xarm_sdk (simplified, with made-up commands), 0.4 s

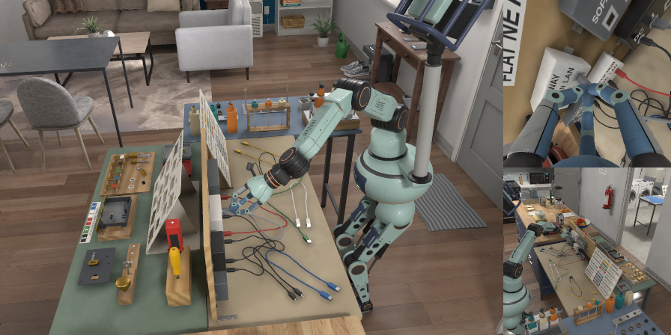R 657 416 1073, 76 -2 -65, -65 2 -76, 0, tips 0 -7 147, 7 5 147, -7 5 147. Base. Camera 707 1478 1965, -8 -82 -57, -99 11 -2
arm.set_servo_cartesian([657.1, 416.4, 1073.0, -130.4, 0.2, -91.6])
arm.set_gripper_position(1)
arm.move_thumb(0.0, -6.8, 146.9)
arm.move_index(7.4, 5.0, 147.2)
arm.move_middle(-7.1, 4.9, 147.3)
base.move(0.0, 0.0, 0.0)

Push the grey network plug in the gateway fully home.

arm.set_servo_cartesian([669.8, 416.2, 1078.7, -130.0, 0.3, -91.6])
arm.set_gripper_position(382)
arm.move_thumb(0.0, 32.7, 111.8)
arm.move_index(-37.6, -21.7, 89.1)
arm.move_middle(37.9, -21.8, 88.2)
base.move(-0.2, 0.0, 0.0)
